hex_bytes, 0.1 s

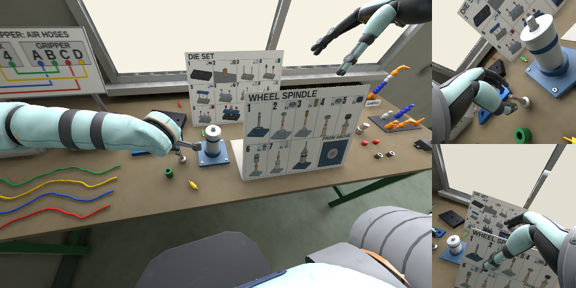R 219 106 299, -47 88 0, -1 0 100, 81, tips 13 -10 103, 18 89 104, 3 90 105. L -111 396 292, 0 100 1, 14 1 -99, 37, tips 12 -15 104, 20 -64 105, 5 -64 105. Base. Head -15 44. Camera 491, 3 79 62, 100 -4 0

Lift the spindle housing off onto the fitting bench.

80080080080080080000080080080080080080080080080086F7EB77D80B8737C343C7F58448008007AE8008007BB800800800800800800
